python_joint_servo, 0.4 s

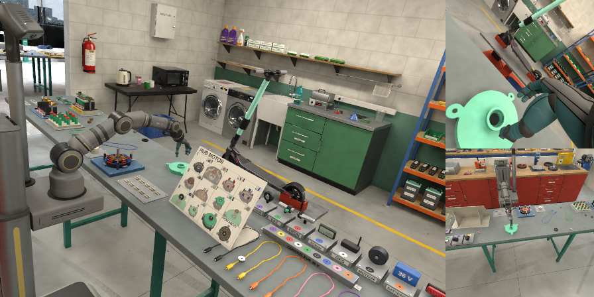R joints 3 53 8 53 -8 37 2, 703 27 103, 0 0 -100, 100 4 0, 60, tips 13 3 105, 18 76 105, 4 76 105. Torso joints 553. Base. Camera -402 -1220 773, 71 61 -34, 68 -71 15
arm.servo_j([0.050, 0.933, 0.140, 0.917, -0.139, 0.654, 0.036])
arm.gripper.move(0.060)
arm.move_thumb(0.013, 0.003, 0.105)
arm.move_index(0.018, 0.076, 0.105)
arm.move_middle(0.004, 0.076, 0.105)
torso.move(0.553)
base.move(0.000, 0.000, 0.000)

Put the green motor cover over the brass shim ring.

arm.servo_j([0.048, 0.961, 0.133, 0.926, -0.142, 0.612, 0.040])
arm.move_thumb(0.012, 0.004, 0.105)
